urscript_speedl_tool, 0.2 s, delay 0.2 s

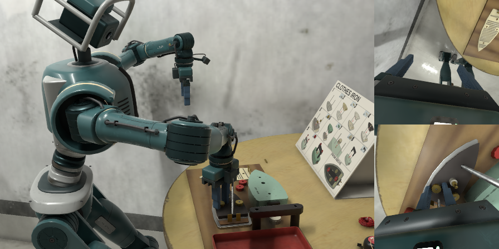R 74 634 1070, 0 100 0, 68 0 74, 28. L -22 459 1538, 0 100 1, 10 1 -99, 110. Base. Camera 1467, -1 35 94, 100 4 0

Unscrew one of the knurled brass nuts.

speedl(in_tool([0.000, 0.000, 0.000, 0.02, -0.03, 1.95]), a=5) # right
rq_move(254) # right
speedl(in_tool([0.000, 0.000, 0.000, 0.00, 0.00, 0.00]), a=5) # left
rq_move(0) # left
set_base([0.000, 0.000, 0.00])
